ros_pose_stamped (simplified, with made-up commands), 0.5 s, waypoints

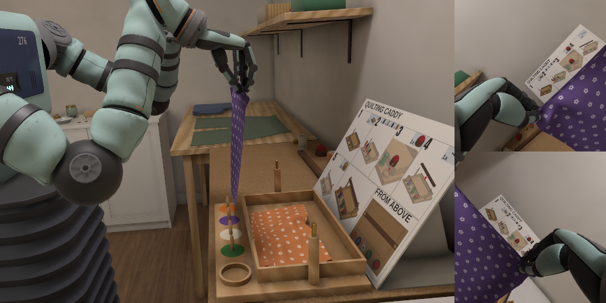R 512 -85 354, 26 4 -97, 96 12 26, 0, tips 12 32 106, 18 44 106, 3 43 107. L 510 118 353, 26 1 -97, -96 -4 -26, 0, tips 13 -33 105, 18 -43 106, 4 -40 105. Base. Camera 463 -729 424, 2 96 -29, 100 -4 -7
right_pose: {position: {x: 0.5123, y: -0.0851, z: 0.3538}, orientation: {x: 0.655, y: 0.744, z: 0.100, w: 0.085}}
right_gripper: {position: 0.0000}
right_thumb: {thumb_x: 0.0123, thumb_y: 0.0318, thumb_z: 0.1058}
right_index: {index_x: 0.0181, index_y: 0.0436, index_z: 0.1060}
right_middle: {middle_x: 0.0027, middle_y: 0.0431, middle_z: 0.1068}
left_pose: {position: {x: 0.5105, y: 0.1176, z: 0.3530}, orientation: {x: -0.716, y: 0.686, z: -0.091, w: 0.095}}
left_gripper: {position: 0.0000}
left_thumb: {thumb_x: 0.0132, thumb_y: -0.0328, thumb_z: 0.1046}
left_index: {index_x: 0.0177, index_y: -0.0426, index_z: 0.1056}
left_middle: {middle_x: 0.0040, middle_y: -0.0402, middle_z: 0.1051}
base: {forward: 0.0000, left: 0.0000, turn_left: 0.000}

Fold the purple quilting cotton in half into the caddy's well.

right_pose: {position: {x: 0.5121, y: -0.0828, z: 0.3540}, orientation: {x: 0.655, y: 0.744, z: 0.098, w: 0.086}}
right_thumb: {thumb_x: 0.0135, thumb_y: 0.0434, thumb_z: 0.1022}
right_index: {index_x: 0.0172, index_y: 0.0364, index_z: 0.1035}
right_middle: {middle_x: 0.0033, middle_y: 0.0386, middle_z: 0.1048}
left_pose: {position: {x: 0.5102, y: 0.1200, z: 0.3529}, orientation: {x: -0.716, y: 0.686, z: -0.092, w: 0.094}}
left_thumb: {thumb_x: 0.0142, thumb_y: -0.0451, thumb_z: 0.1001}
left_index: {index_x: 0.0165, index_y: -0.0337, index_z: 0.1020}
left_middle: {middle_x: 0.0041, middle_y: -0.0371, middle_z: 0.1034}
base: {forward: 0.0141, left: -0.0554, turn_left: 0.001}
